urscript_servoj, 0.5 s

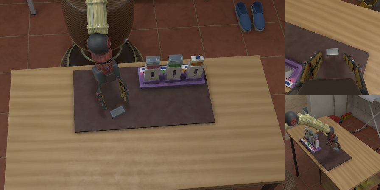R joints 7 7 40 84 20 30 -41, 689 -39 909, 37 12 -92, 30 -95 -1, 80. Torso joints 132. Camera 1551 -171 2442, -49 14 -86, 21 98 4
servoj([0.1309, 0.1157, 0.7009, 1.4693, 0.3491, 0.5167, -0.7086])
rq_move(100)
set_torso([0.132])

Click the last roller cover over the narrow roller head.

servoj([0.1342, 0.1201, 0.7189, 1.4676, 0.3819, 0.4959, -0.7514])
